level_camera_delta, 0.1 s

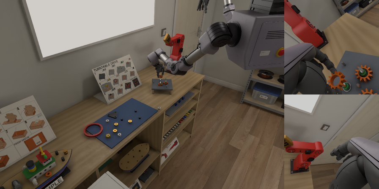R 462 246 1570, 0 100 0, -18 0 98, 96, tips 15 -12 123, 26 105 124, 5 106 125, -16 106 122, -40 102 103. L 160 766 1488, 0 100 0, -61 0 -79, 18, tips 14 -23 124, 22 -67 126, 5 -45 63, -12 -42 56, -28 -40 51. Base. Camera 891, 0 54 84, 100 0 0

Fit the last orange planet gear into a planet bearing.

R500501499500500500500 L502508500500501500485t504485497i499515496m500500500r500499499l500500500 B500500500
